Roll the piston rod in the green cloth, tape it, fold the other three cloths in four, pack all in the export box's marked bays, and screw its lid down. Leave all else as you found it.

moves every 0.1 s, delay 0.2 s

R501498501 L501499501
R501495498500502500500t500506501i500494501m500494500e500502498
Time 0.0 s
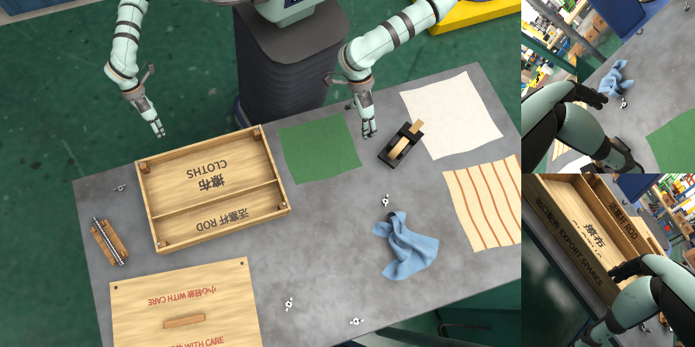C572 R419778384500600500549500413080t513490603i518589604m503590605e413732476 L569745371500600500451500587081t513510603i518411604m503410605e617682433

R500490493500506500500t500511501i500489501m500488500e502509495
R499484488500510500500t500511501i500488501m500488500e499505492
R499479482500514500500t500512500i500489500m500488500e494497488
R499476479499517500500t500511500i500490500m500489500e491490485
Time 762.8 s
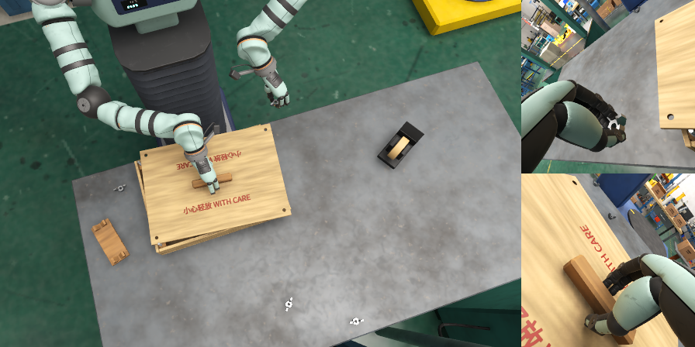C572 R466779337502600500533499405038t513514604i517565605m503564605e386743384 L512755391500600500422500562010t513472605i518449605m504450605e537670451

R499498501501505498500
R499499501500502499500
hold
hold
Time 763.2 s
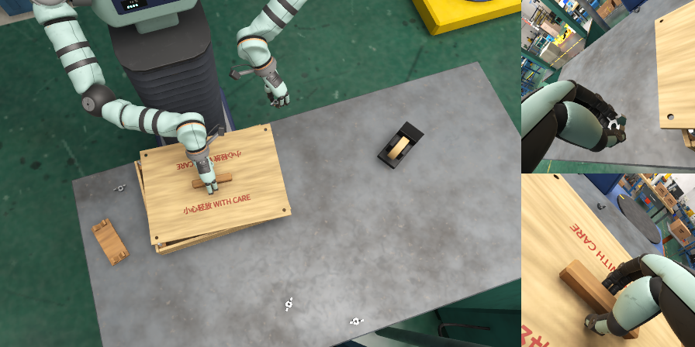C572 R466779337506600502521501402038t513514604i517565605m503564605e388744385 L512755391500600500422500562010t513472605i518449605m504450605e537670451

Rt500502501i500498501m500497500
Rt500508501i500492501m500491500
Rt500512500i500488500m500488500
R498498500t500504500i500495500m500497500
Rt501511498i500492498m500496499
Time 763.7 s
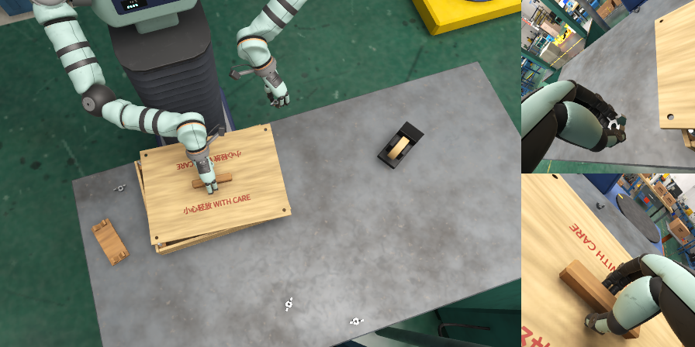C572 R466779337506600502521501402030t513517605i518561606m503560606e388744385 L512755391500600500422500562010t513472605i518449605m504450605e537670451

Rt502520493i500487495m501493496
Rt503532486i499479491m501488495
Rt503532485i499479491m501488495
hold
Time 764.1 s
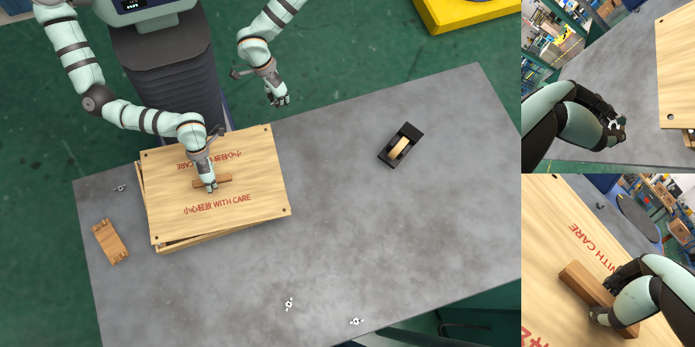C572 R466780337506600502521501402016t513525604i517554605m504554604e388744385 L512755391500600500422500562010t513472605i518449605m504450605e537670451

hold
Rt504530486m500489496
Rt504528487i501481493
Rt503527488i501482493m500490496
Rt503524490i500484494m500491497
R499496502t502523491i498485495m500492497
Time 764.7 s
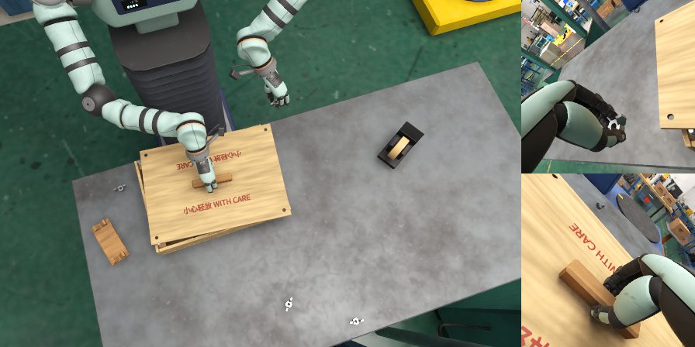C572 R466779337506600502521500402016t513525604i519554605m504554605e388744385 L512755391500600500422500562010t513472605i518449605m504450605e537670451

R500495503t501521491i498486495
R500492503t501520492i499487495m500492497
R500489503t502519493m500493497e501494497
R499488503t502518493
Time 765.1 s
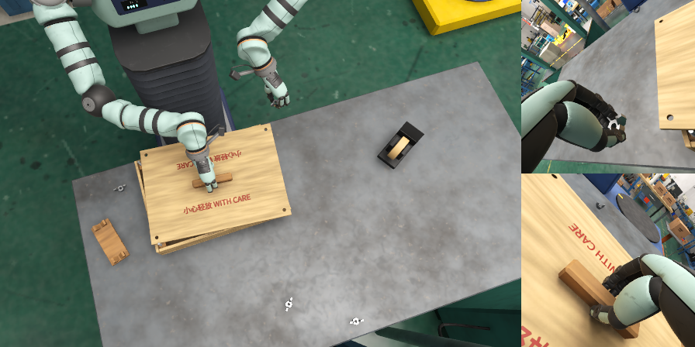C572 R466779338506600502521501402016t513525604i518554605m503554605e388744385 L513755391500600500422500562010t513472605i518449605m504450605e537670451

R498488502t502519493i499487496
R498486501t502520493
R499486501t502522492i499486495m501492497
R499488501
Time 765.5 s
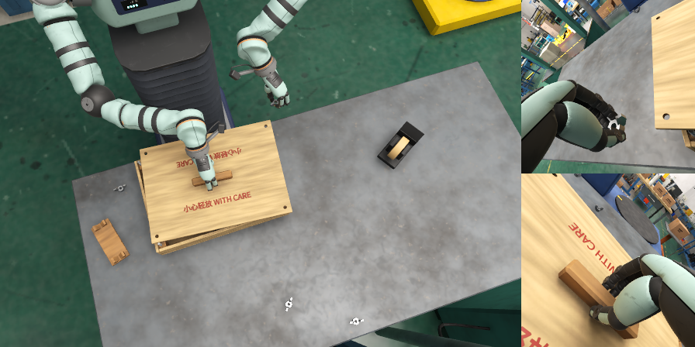C572 R466775338506600502521500402017t513525604i518554605m503554605e388742384 L512755391500600500422500562010t513472605i518449605m504450605e537670451

R499488501t502521492
R499488501i499487495m500493497
R498489502
R498490501
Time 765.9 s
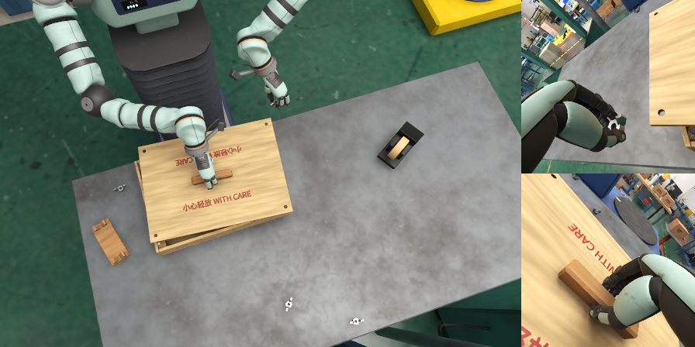C572 R466771338506600502521501402016t513525604i518554605m504554605e388741384 L513755391500600500422500562010t513472605i518449605m504450605e537670451

R498492501
hold
hold
hold
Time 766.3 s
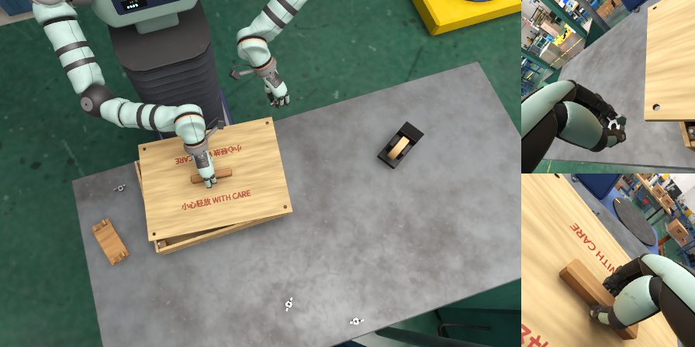C572 R466770338506600502521501402016t513525604i518554605m503554605e388741383 L512755391500600500422500562010t513472605i518449605m504450605e537670451

R498497501500499501500
R498497501499498501500
R498497500499498501500
R497498500499498502500
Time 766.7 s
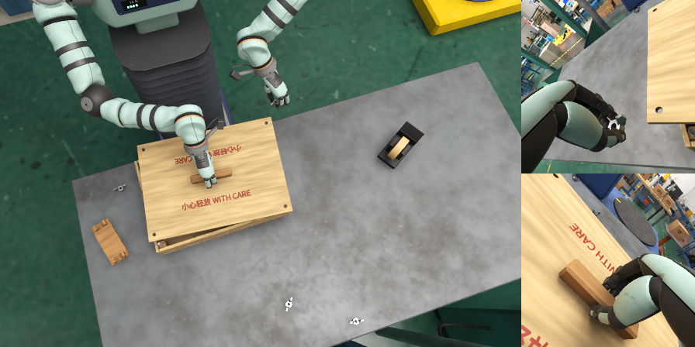C572 R466770338505600501523500403016t513525604i518554605m503554605e388740383 L513755391500600500422500562010t513472605i518449605m504450605e537670451

R497498501499498502500
R497498501499497501500
R498497500499497501500
R498497500499498502500
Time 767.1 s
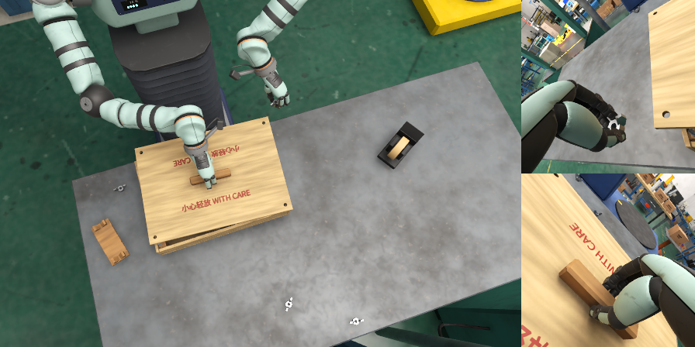C572 R465771338502600500526500403016t513525604i518554605m503554605e388740383 L513755391500600500422500562010t513472605i518449605m504450605e537670451

R497497501499498502500
R497498501499498501500
R497498500499498501500
R497497500499497501500
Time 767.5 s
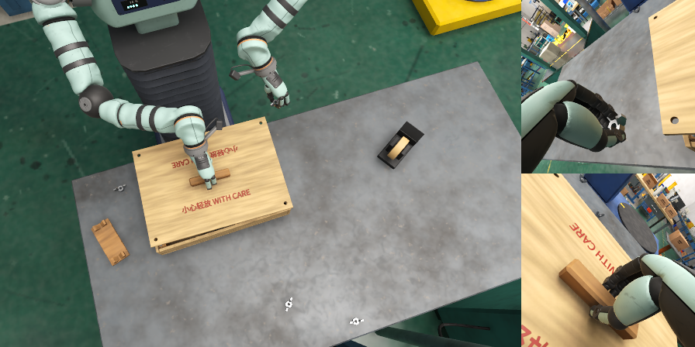C572 R465771337500600499529499404016t513525604i518554605m503554605e387740383 L513755391500600500422500562010t513472605i518449605m504450605e537670451

R497497501499497501500
R498497501
R498497501499499501500
hold
